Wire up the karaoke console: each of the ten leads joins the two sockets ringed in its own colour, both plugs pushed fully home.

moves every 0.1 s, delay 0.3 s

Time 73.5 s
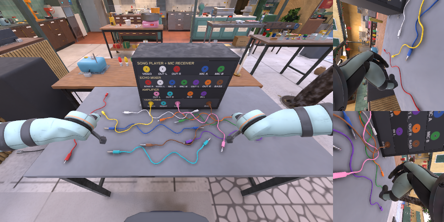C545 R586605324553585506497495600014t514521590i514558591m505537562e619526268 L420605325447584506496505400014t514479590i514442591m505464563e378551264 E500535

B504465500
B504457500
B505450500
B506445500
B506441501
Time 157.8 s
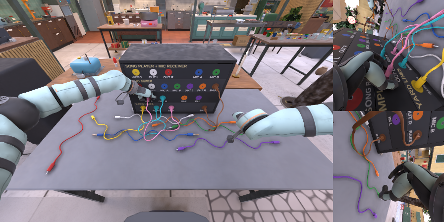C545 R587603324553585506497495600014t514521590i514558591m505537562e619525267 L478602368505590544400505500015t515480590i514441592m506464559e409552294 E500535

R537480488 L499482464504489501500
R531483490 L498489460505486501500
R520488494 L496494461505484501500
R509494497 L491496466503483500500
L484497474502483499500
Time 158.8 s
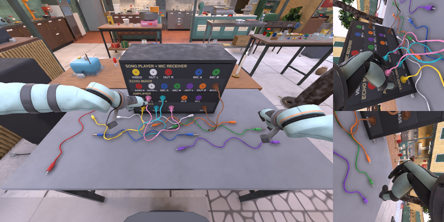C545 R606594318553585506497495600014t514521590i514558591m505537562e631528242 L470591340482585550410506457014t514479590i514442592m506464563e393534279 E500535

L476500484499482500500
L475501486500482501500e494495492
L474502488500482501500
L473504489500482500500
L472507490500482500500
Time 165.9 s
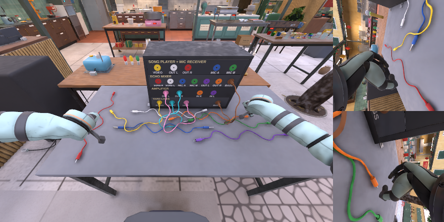C545 R625622363553585503503495600014t514521590i514558591m505537562e621576267 L420603324448585507496505400014t514479590i514442592m506464563e381536265 E500535

R500523499
R500519499
R499510498501499500500
hold
R500498499
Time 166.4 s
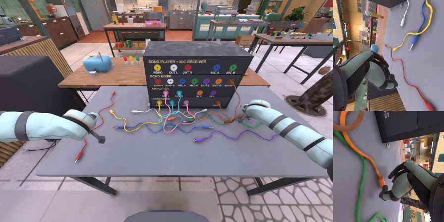C545 R625629363553585505498495600014t514521590i514558591m505537562e620579266 L420603324448585507496505400014t514479590i514442592m506464563e381536266 E500535

Rt500503500i500497500
Rt500505500i500495500
hold
Ri500495500
Rt500502500i500495500
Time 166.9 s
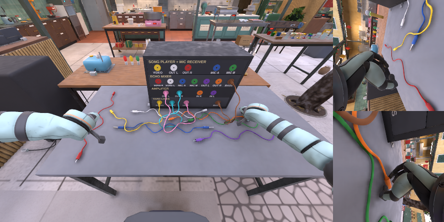C545 R625633363553585506497495600013t514521590i514557591m505537562e620581266 L420603324448585507496505400014t514479590i514442592m506464563e381536266 E500535

Ri500495500
Rt500502500i500495500
Rt500499499i500499499
Rt501503498i501497497m500500498
Rt501506497i501494496m500500497
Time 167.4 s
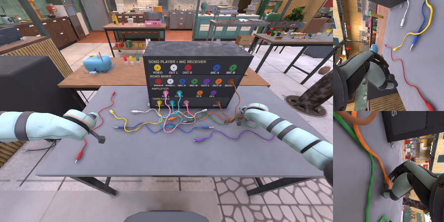C545 R625632363553585506497495600005t514526590i515550592m505537562e620581266 L420603324448585507496505400014t514479590i514442592m506464563e381536266 E500535

hold
Rt500507497i501493497m500500497
Rm500500497
Rt501507497
Rm500500497
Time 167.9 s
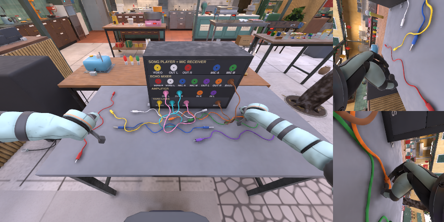C545 R625633363553585506497495600004t515527590i515549591m506537560e620581266 L420603324448585507496505400014t514479590i514442592m506464563e381536266 E500535

hold
Rt501509496i502491495m500500498
R499498499t502515493i503486492m500500498e495510500
Rt502518490i504483489e491521498
Rt502519489i503482488m500501498e487526497
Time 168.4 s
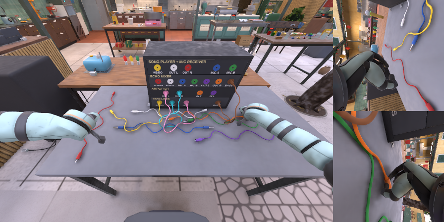C545 R625632363553585506497495600004t515527590i515549591m506537556e620581266 L420603324448585507496505400014t514479590i514442592m506464563e381536266 E500535

Ri504482488e485527498
Re483526499
R500497498t503519489i504482487e482525500
R502486494e492513497
R505475487500501499500
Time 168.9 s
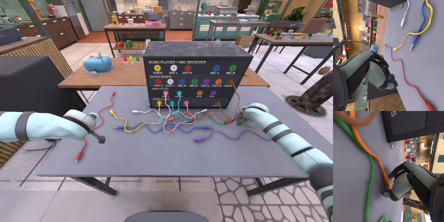C545 R625633363553585506497495600003t515527590i516548592m506538553e615591264 L420604324448585507496505400014t514479590i514442592m506464563e381536266 E500535

R510469477500503499500
R513471468500506500500
R517479460500509500500
R520488454500513500500
R521493451500515500500
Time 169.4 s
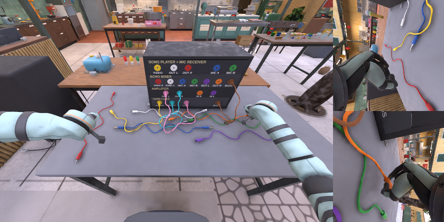C545 R628624357553584505499495600002t515528590i515548592m506538553e615596259 L420604324448585507496505400014t514479590i514442592m506464563e381536266 E500535

R522494450499515500500
R522493450499515500500
R521493450499515500500
R522494449499515500500
R522494450500515500500
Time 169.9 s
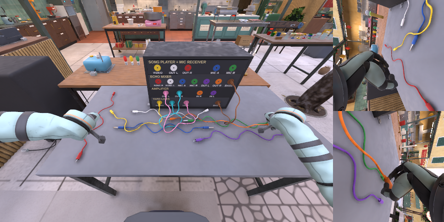C545 R639617332553585493522494597002t515528590i515548592m506538553e622598242 L420604324448585507496505400014t514479590i514442592m506464563e381536266 E500535

R522494450500515500500
R522494450499515500500
R522494450499516500500e499501471
R521494450499516500500
R522494450499515499500
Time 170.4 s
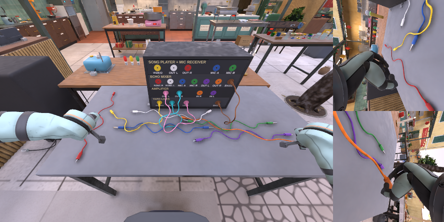C545 R650614305549585480547494588002t515528590i515548592m506538553e624600223 L420604324448585507496505400014t514479590i514442592m506464563e381536266 E500535

R522494450499515499500
R522494450500515500500
R520493453500513500500
R509490476499501500500e500492482
R496487503499489500500
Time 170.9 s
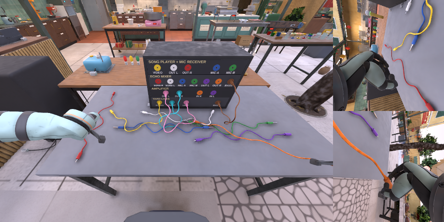C545 R662611277541585466570494572002t515528590i515548592m506538553e622601206 L420603324448585507496505400014t514479590i514442592m506464563e381536266 E500535

R489486518499483500500
R487487523500481500500
R487487523500481500500
R487486523500481500500
R487487523501481500500
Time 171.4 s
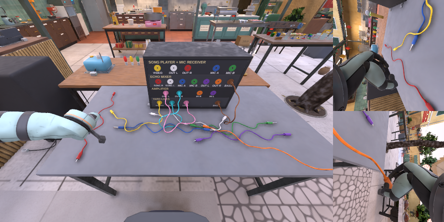C545 R665606270543584468566495575002t515528590i515548592m506538553e622597199 L420604325448585507496505400014t514479590i514442592m506464563e381536267 E500535

R487487523501481500500
R487487523500481500500
R487487523500481500500
R486486523501481501500
R484485523501481501500
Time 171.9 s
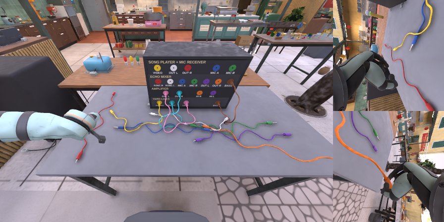C545 R658600284552584485535495594002t515528590i515548592m506538553e626592201 L420604324448585507496505400014t514479590i514442592m506464563e381536266 E500535

R479484524500481500500
R474483526500481500500
R469480528501481500500
R465479529501481501500
R462478529500482501500e508485529
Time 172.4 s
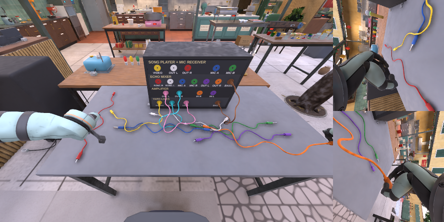C545 R650593298554584504499496600002t515528590i515548592m506538553e630587207 L420604324447585507496505400014t514479590i514442592m506464563e381536266 E500535

R460478529500482500500e507482531
R460478529501482500500
R460478529501482501500
R459480529500482501500
R457484528500481501500e498484536
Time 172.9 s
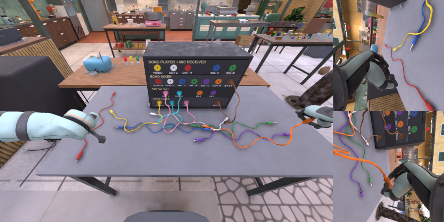C545 R631582315549584522465496593002t515528590i515548592m506538553e635577221 L420604324447585507496505400014t514479590i514442592m506464563e381536266 E500535

R457492527501480501500
R457498525501480501500
R457505523501481501500
R457511521501481501500t502518491i504482487
R456515520500480501500e481524535
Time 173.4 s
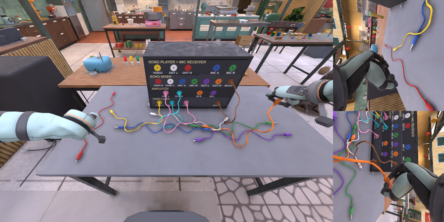C545 R608574332538585538435496576002t515528590i515548592m506538553e636567239 L420604324447585507496505400014t514479590i514442592m506464563e381536266 E500535

R456517520500480500500
R456517521501481500500
R457517520501481501500
R457517519500481501500
R457517520500481500500
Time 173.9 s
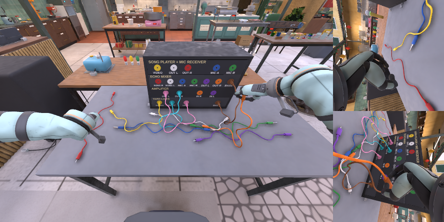C545 R584581345522585548412496547002t514528590i516548592m506538553e628575257 L420603324447585507496505400014t514479590i514442592m506464563e381536266 E500535

R459517521501482500500
R462518522501483500500e463513529
R474518524500488500500
R486517525500494501500
R495516524
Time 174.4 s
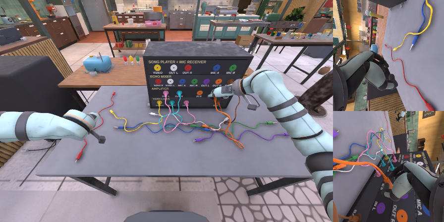C545 R560591357503585553401495513002t514528590i516548592m506538553e613583274 L420604324448585507496505400014t514479590i514442592m506464563e381536266 E500535

R500514521501500500500
R501508512
R501502503
hold
hold
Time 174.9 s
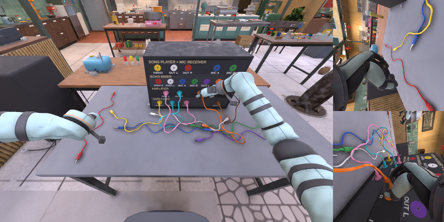C545 R552601370495585553400494500002t514528590i516548592m506538553e599585284 L420604324448585507496505400014t514479590i514442592m506464563e381536266 E500535

hold
hold
hold
hold
hold
hold
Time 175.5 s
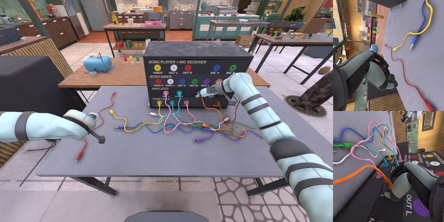C545 R552602372496584553400494501002t514528590i516548592m506538553e598585284 L420604324448585507496505400014t514479590i514442592m506464563e381536266 E500535

R500499500498500500500
R500499502496500500500
R501500503495500500500
R501500503495500500500
R500500502496500500500
R500499501496500500500t504518491i504482486
R500499500
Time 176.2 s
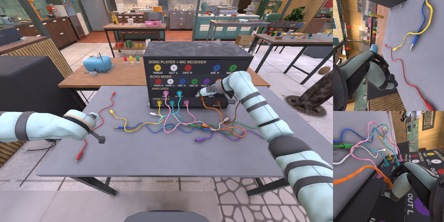C545 R553602373496587549400495501002t514528590i516548592m506538553e596583286 L420604324448585507496505400014t514479590i514442592m506464563e381536266 E500535

hold
hold
hold
hold
hold
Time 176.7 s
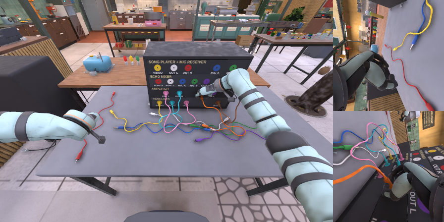C545 R552603374496590544400495501002t514528590i516548592m506538553e594581288 L420604324448585507496505400014t514479590i514442592m506464563e381536266 E500535

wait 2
R500498500
R500498501
R500499502
R500499503
R500497503
R500496502
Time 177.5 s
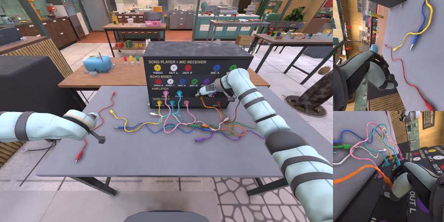C545 R552603374496590544400495501002t514528590i515548592m506538553e594581288 L420604324448585507496505400014t514479590i514442592m506464563e381536266 E500535

R500496501
hold
hold
hold
R500497500
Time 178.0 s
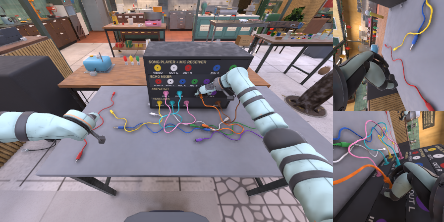C545 R552603376496590544400495501002t515528590i516548592m506538553e592580290 L420604324448585507496505400014t514479590i514442592m506464563e381536266 E500535

R500496501
R501497503
R501497504
R501497505
R501498504
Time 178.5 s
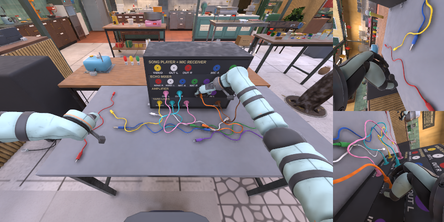C545 R552602376496590544400495501002t515528590i516548592m506538553e592579290 L420604324448585507496505400014t514479590i514442592m506464563e381536266 E500535

hold
R502498502
hold
hold
hold
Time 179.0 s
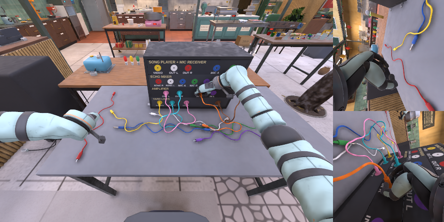C545 R552602378496590544400495501002t516528590i516548592m506538553e590578292 L420604324448585507496505400014t514479590i514442592m506464563e382536266 E500535

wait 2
R502498500t501512495i502487491
Rt500503499i500496498
R502499499t500499500i500501500
Rt500498500i499501500
R501499495503500500500t500498500i500502500
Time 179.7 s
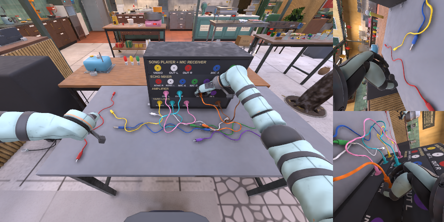C545 R552602378496590544400495501003t516528590i516548592m506538553e590578292 L420604324448585507496505400014t514479590i514442592m506464563e382536266 E500535

R500498489506500500500t500498500i500502500
R500498486507500500500t500496501i500504500
R500498486506500500500t500496500
R500498491504500500500t499498500i499504500m500499502
Rt499501499m500499505
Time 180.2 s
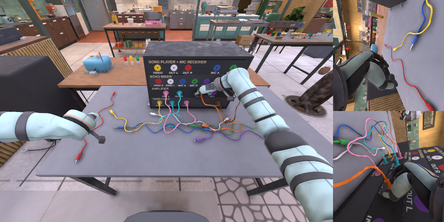C545 R552602375496587549400495501007t516525590i516551592m506538553e593581288 L420604324448585507496505400014t514479590i514442592m506464563e381536265 E500535

hold
R500498499t499503500i500496499m500500508
Rt499505500i500494499
hold
Ri501495500
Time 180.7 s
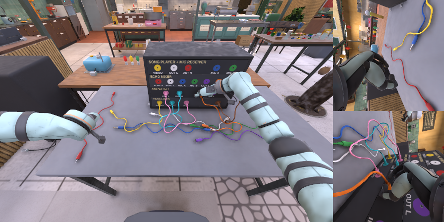C545 R552602373496584553400495501011t515523590i515556592m506537557e597585285 L420604324448585507496505400014t514479590i514442592m506464563e381536266 E500535

hold
Rt500501500
Rt500502500
Rt500502500
Rt500499500
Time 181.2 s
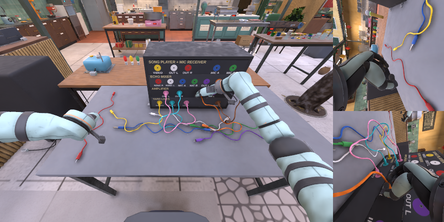C545 R552602373496585553400495501002t515528590i516548592m506537563e597585285 L420604324448585507496505400014t514479590i514442592m506464563e381536266 E500535

Rt501504498i501495498m500500499
Rt501510495i502490494m500500497
R501499501t502515492i503486491
R501499504t501512494i501489493m500500497
R501499506t500508496i500492496m500500497
R501500507
R501503508t499505498i500495498m500500497
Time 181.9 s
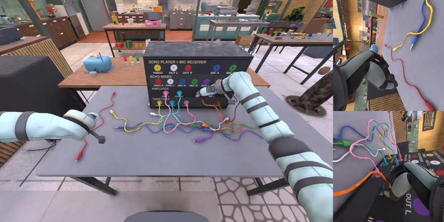C545 R552602373496584553400495501000t516530590i517546591m506537560e597584285 L420604324448585507496505400014t514479590i514442592m506464563e381536266 E500535

R502504509t498502499i499498500
R501504510m500500498
R501505511t497501501
Rm500500501
hold
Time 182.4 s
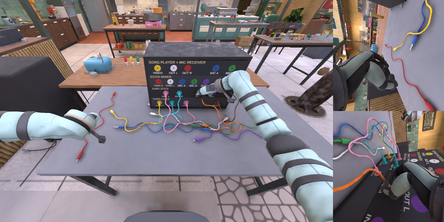C545 R553601377496584554400495501000t519532588i517541587m506537556e595583289 L420603325448585507496505400014t514479590i514442592m506464563e381536268 E500535

R501506509
hold
Rt494501501m500500501
R500506508
R499504500t494498502i499504504m500500502
R498503492t494493503i498511505
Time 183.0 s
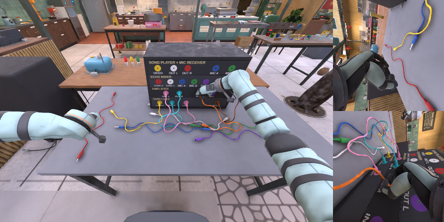C545 R553601378496584554400495501000t521532588i517541587m506537557e594583290 L420604325448585507496506400014t514479590i514442592m506464563e382536268 E500535

R498502492t495490503i498515504m499501503
Rt497490503i498515503m499500502
R500497496t497492501i498511501
Rt498496500i499504500m500500501
Rt500499499m500499502
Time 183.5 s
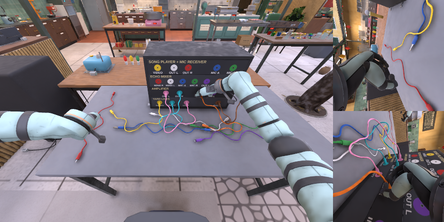C545 R552602373496585553400495501007t516525590i515552591m505537560e596584285 L420604324448585506496505400014t514479590i514442592m506464563e381536266 E500535

Rt500501499i500499500
hold
Rt500501500
Rt500502500i500498500
R501500498i500498499
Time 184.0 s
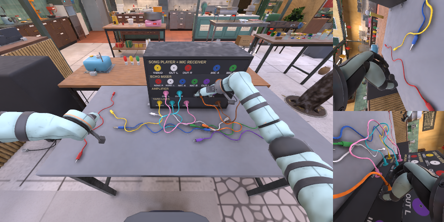C545 R552601373496584553400495501014t514520590i514558591m505536562e597584285 L420604324448585507496505400014t514479590i514442592m506464563e381536266 E500535

R502501499t501509497i502491497m500500498
Rt501503500i501496500m500501500
R501499499t500503500i500496501
Ri500497502m500500501
Rt500501501i500496501
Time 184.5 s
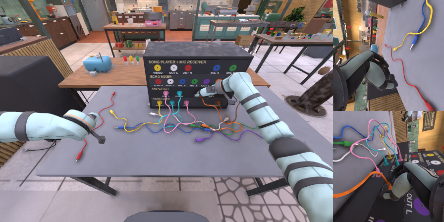C545 R553602373496584553400495501007t514525589i515553590m505536561e597585285 L420604324448585507496505400014t514479590i514442592m506464563e381536266 E500535

Rt500502500i500495500
Rt500503500i500497500
Rt500504500
R500499499
Rt501503498i501495497
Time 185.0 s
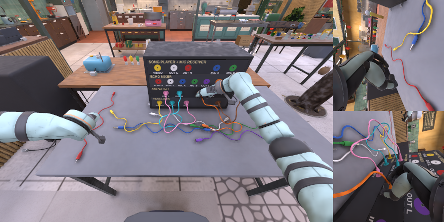C545 R553602373496584553400495501003t514527590i515549592m505536562e597585285 L420604324448585507496505400014t514479590i514442592m506464563e381536266 E500535

Rt501509495i502489494m500500498
R500498501t502512493i503486492m500500497
R499498503t502511494i502488493
R499498504t500508496i500492495m500500497
R500499506t500507497i501492496
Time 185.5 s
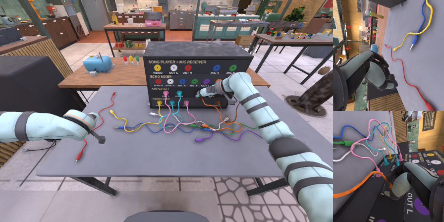C545 R553602373496585553400495501000t515531590i517545591m505536561e597585285 L420604324448585507496505400014t514479590i514442592m506464563e381536266 E500535

R501500508t500506498i501493497m500500497
R501500509t500505498i500494497
R501501510m500500497
R501501509t499505499i500494498
R503500510t500507498i501493498m500500498
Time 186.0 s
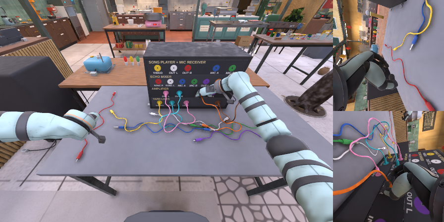C545 R553602376496584553400495501000t516531589i517545591m505536557e595584287 L420603325448585507496505400014t514479590i514442592m506464563e381536267 E500535

Rt500511496i502490496m500501498
R503501509i501489495
hold
hold
R503502509
